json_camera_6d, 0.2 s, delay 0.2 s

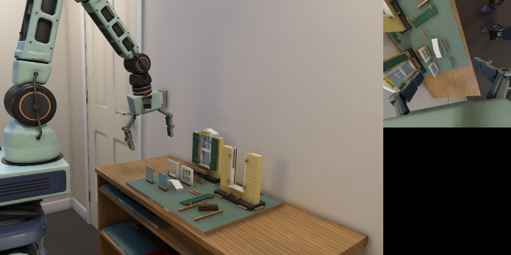R -139 53 1152, 12 92 37, -84 29 -45, 138. Base. Camera 451, 3 -98 -18
{"arm": {"position": [-0.139, 0.053, 1.152], "rotation": [0.521, 0.255, -0.815, -0.844, 0.294, -0.448], "gripper": 0.138}, "base": [0.000, 0.000, 0.000]}

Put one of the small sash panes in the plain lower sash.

{"arm": {"position": [-0.157, 0.037, 1.182], "rotation": [0.591, 0.248, -0.767, -0.789, 0.376, -0.486], "gripper": 0.138}, "base": [0.000, 0.000, 0.000]}
